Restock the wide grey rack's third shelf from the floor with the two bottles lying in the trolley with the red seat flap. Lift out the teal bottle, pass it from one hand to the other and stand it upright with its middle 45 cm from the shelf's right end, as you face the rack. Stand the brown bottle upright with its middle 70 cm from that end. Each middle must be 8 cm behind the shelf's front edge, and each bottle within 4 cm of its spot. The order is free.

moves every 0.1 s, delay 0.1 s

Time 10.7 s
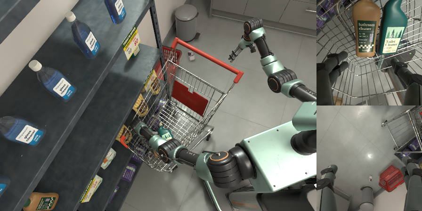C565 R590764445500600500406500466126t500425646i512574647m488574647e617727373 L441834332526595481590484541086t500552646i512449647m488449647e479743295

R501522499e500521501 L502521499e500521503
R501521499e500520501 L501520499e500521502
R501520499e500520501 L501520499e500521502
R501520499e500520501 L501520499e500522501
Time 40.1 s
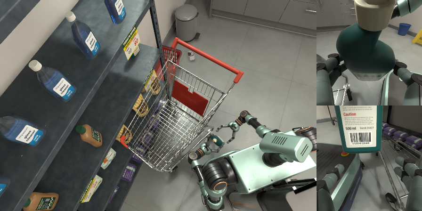C565 R573904355426539446441500581103t500439646i512560647m488560647e636829329 L554876338578528557559499419083t500551646i512451647m488452647e533827237

R500522499e500522500 L500521500e500522500
R500521500e500522500 L500520500e500522500
R500521500e500522500 L500520499e500522500
R500522500e500522500 L500521499e500522500
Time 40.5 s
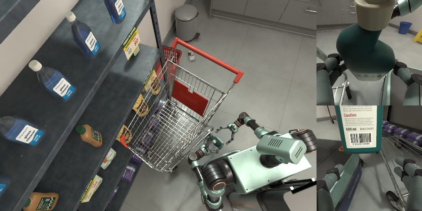C565 R573913355426539446441500581103t500439646i512560647m488560647e635838329 L554885339577528557559499419083t500551646i512451647m488452647e533836237

R500521499e501523499 L500520499e500522499
R500520500e501522499 L500519500e500522499
R500522499e500522500 L500520500e500522500
R500521500e500522501 L500521499e500522500
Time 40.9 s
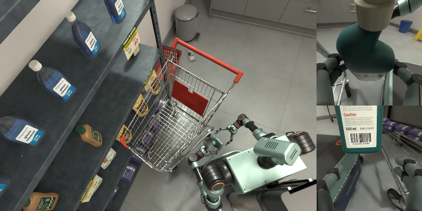C565 R573922355426539446441500581103t500439646i512560647m488560647e636847329 L554895338577528557559499419083t500551646i512451647m488452647e533845237

R500521500e500522500 L500521499e500522500
R501521500e500522500 L500521499e500522500
R501521499e501522500 L500519500e500521500
R500520500e500521500 L500519500e500521500
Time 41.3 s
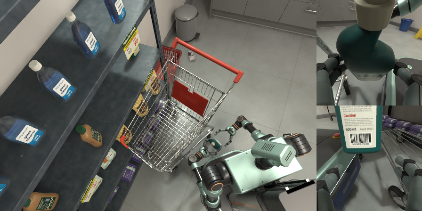C565 R573931355426539446441500581103t500439646i512560647m488560647e635856329 L554904338578528557559499419083t500551646i512451647m488452647e533854237

R500521500e500522500 L500519500e500522500
R500520500e500522499 L500519499e500522499
R500519499e501523497 L500518499e500521499
R500515499e502523494 L500515499e500521498
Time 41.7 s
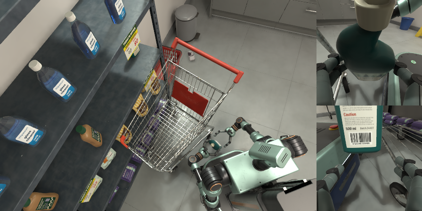C565 R573940355426539446441500581103t500439646i512560647m488560647e636865329 L554912338578528557559499419083t500551646i512451647m488452647e533863237

R500512500e502519495 L500511500e500517498
R500507500e501511498 L500506500e500511499
R500504500e500504501 L500503500e500504501
hold
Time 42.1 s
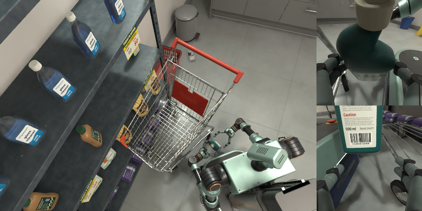C565 R573944355426539446441500581103t500439646i512560647m488560647e636873327 L554917338578528557559499419083t500551646i512451647m488452647e533870236

R500500500
hold
hold
R500501499 L500504500499500502500
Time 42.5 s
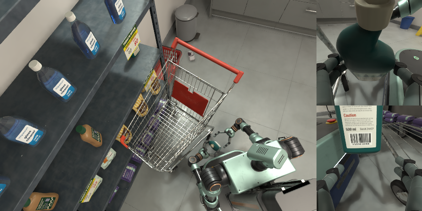C565 R573945355426539446441500581103t500439646i512560647m488560647e636873327 L554917338578528557559499419083t500551646i512451647m488452647e533870236

R501502499501500499500 L500511501497501504500
R501504499503501497500 L500523503495502508500
R501506499504501495500 L501533504493503512500
R501508498504501494500 L501541505491504515500
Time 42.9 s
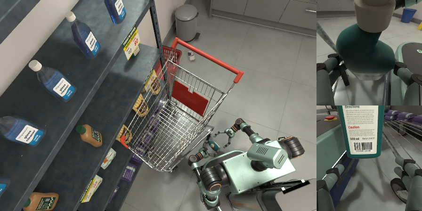C565 R573946355426543447442500581103t500439646i512560647m488560647e636873326 L554925339576537553558499418083t500551646i512451647m488452647e534871239

R502509498504500493500 L501545505490504515500
R502510497505500492500 L502546506491504514500
R502509499505501493500 L504545506493503512500
R502508499505501494500 L505543506496502508500
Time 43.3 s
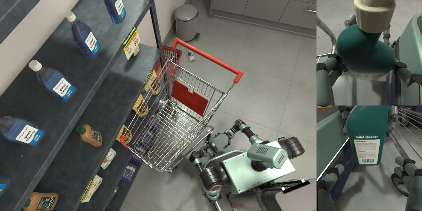C565 R574950355431553451442500582103t500439646i512560647m488560647e636874322 L555944341569558543553499415083t500551646i512451646m488452647e538873249

R502508499504501494500 L505540505498501504500
R501505499503500496500 L504535503499500502500
R500503499502500498500 L502527502
R500501499501500499500 L500518500
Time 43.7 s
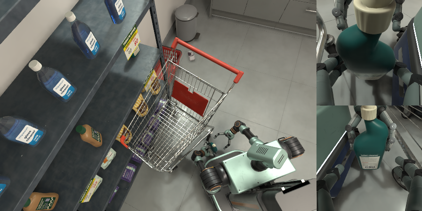C565 R574953354434560454443500582103t500439646i512560647m488560647e636875319 L557961343566563540552499414083t500551646i512451646m488452647e538875259

R500500499 L499510500
L499504499
hold
hold
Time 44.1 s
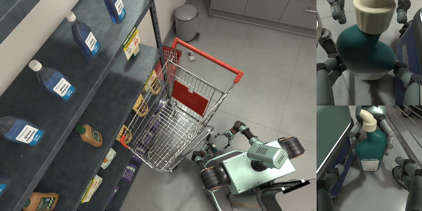C565 R574954354435561455443500582103t500439646i512560647m488560647e636875318 L557965343566563540552500415083t500551646i512451646m488452647e536876263

hold
L500500500
L500502500
L500503500
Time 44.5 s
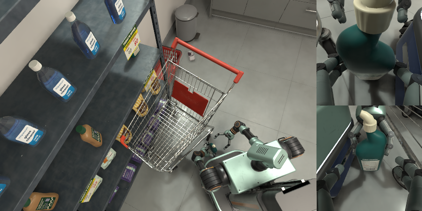C565 R574954354435560455443500582103t500439646i512560647m488560647e636875318 L557966343566564540552500415083t500551646i512451646m488452647e536876263

L500504499
L500504500
L500504500
L499504500
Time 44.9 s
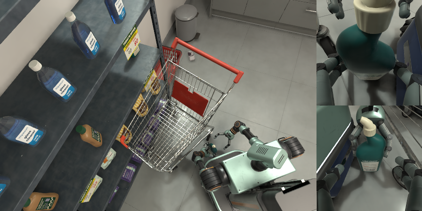C565 R574954354435561455443500582103t500439646i512560647m488560647e636875318 L557968343566564540552500415083t500551646i512451646m488452647e535876265

L499505499
L500506500
L499498499t500475497i500522499m500520499
L499497499
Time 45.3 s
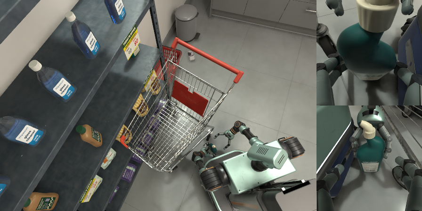C565 R574954354435561455443500582103t500439646i512560647m488560647e636875318 L557970344566563540552500415083t500552646i512452646m488453646e534876267

hold
hold
hold
hold
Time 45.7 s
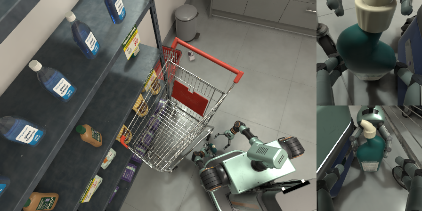C565 R574954354435560455443500582103t500439646i512560647m488560647e636875318 L557969343566564540552500415083t500552645i512452647m488453647e534876267

L501499500t500483499i500514500m500513500
Lt500496500i500503500m500503500
L500499500t500501500i500499500m500499500
Lt500502500i500498500m500498500
Lt500503500i500496500m500497500
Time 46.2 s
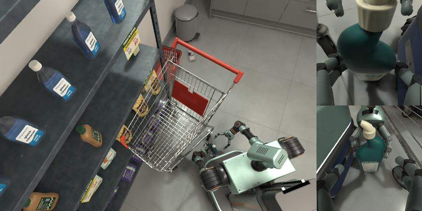C565 R574954354435560455443500582103t500439646i512560647m488560647e636875318 L557969343566564540552500415085t500554645i512451647m488452647e535876267

Lt500504500i500495500m500494500
Lt500508500i500492500m500491500
Lt500505500i500493500m500492500
Lt500502500
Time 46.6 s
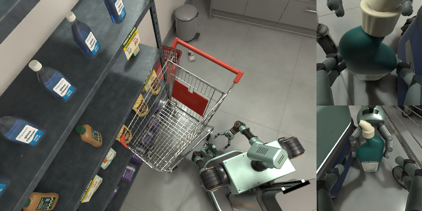C565 R574954354435560455443500582103t500439646i512560647m488560647e636875318 L557969344566563540552500415096t500559645i512446647m488446647e534876267

Lt500499500
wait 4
L499499499
L499498499
L498497499
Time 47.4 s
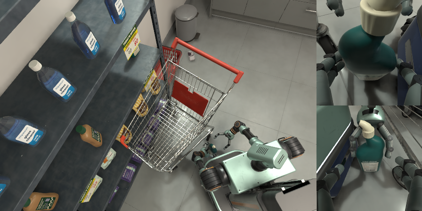C565 R574954354435560455443500582103t500439646i512560647m488560647e636875318 L557969343566564540552500415102t500560645i512441647m488441647e534876267

L497494498
L494490497
L490484496
L487478496
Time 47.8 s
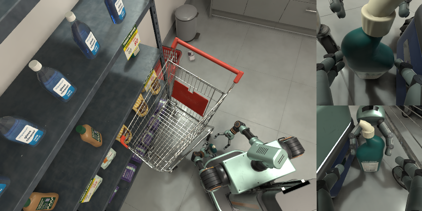C565 R574954354435560455443500582103t500439646i512560647m488560647e636875318 L556967343566564540552499415102t500560645i512441647m488441647e534876264

L486473495500500498500
L488469498502501495500
L490463500504502491500
L493460501506502488500
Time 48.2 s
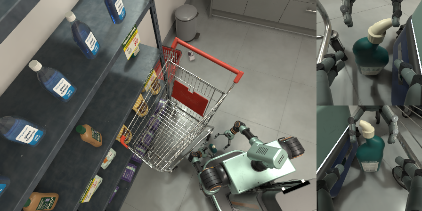C565 R574954354435560455443500582103t500439646i512560647m488560647e636875318 L550957341568562540552499414102t500560645i512441647m488441647e533875257

L497458499507503485500
L500460493508503483500
L502463486509503482500
L504466479509503482500
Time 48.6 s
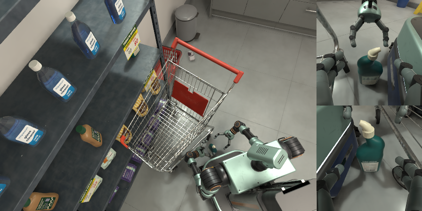C565 R574954354435560455443500582103t500439646i512560647m488560647e636875318 L549940340579544542548497412102t500560645i512441647m488441647e528875252

L505470475509503482500
L506473472510503482500
L506476473509503484500
L505480477508502487500
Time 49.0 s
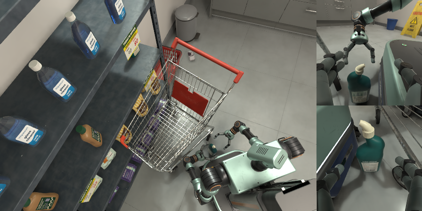C565 R574954354435560455443500582103t500439646i512560647m488560647e636875318 L551927331589518543544498410102t500560645i512441647m488441647e525873245

L503485484506502490500
L502491490504501494500
hold
L500498498500500499500
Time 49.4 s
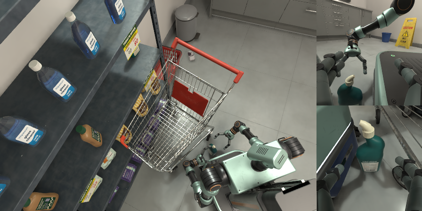C565 R574954354435561455443500582103t500439646i512560647m488560647e636875319 L553920324591501541541500409102t500560645i512441647m488441647e524872241

L500499500
hold
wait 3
L501500501
hold
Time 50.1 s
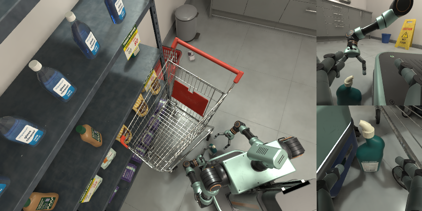C565 R574954354435561455443500582103t500439646i512560647m488560647e636875319 L553920323591500541541500409102t500560645i512441647m488441647e524872241

hold
L500499499
hold
R499501499500501501500
R496505497499501502500
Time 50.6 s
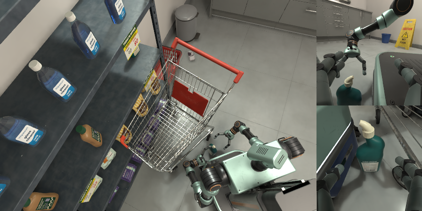C565 R574954354434560455443500582103t500439646i512560647m488560647e636875318 L553920323591500541541500409102t500560645i512441647m488441647e525872241

R492510493498503503500
R488515490497504505500
R486516488497504505500
R485515489498503504500
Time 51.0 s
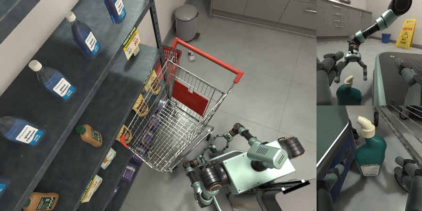C565 R571959351429555455447500585103t500439646i512560647m488560647e634875320 L553920323591500541541500409102t500560645i512441647m488441647e525872241

R484513489499502502500
R484512490
R484511491
R484511491500500500500
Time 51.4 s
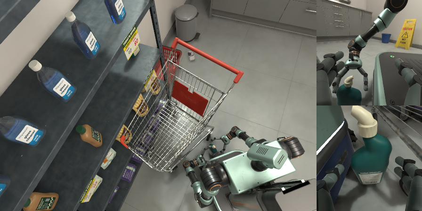C565 R564964347427552456449500586103t500439646i512560647m488560647e629873325 L553920323591501541541500409102t500560645i512441647m488441647e525872241

R487509493
R491506496
R496503497
hold
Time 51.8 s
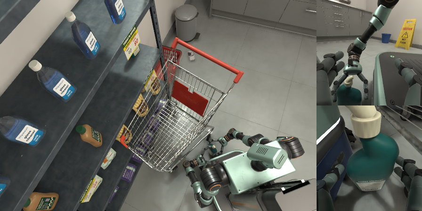C565 R559968344427552456449500586103t500439646i512560647m488560647e623869333 L553920323591501541541500409102t500560645i512441647m488441647e524872241

hold
R500499500t500503500i500498500m500498500
Rt500512500i500490500m500490500
Rt500513500i500488500m500488500
Ri500488500m500488500
Rt500502500i500499500m500501500
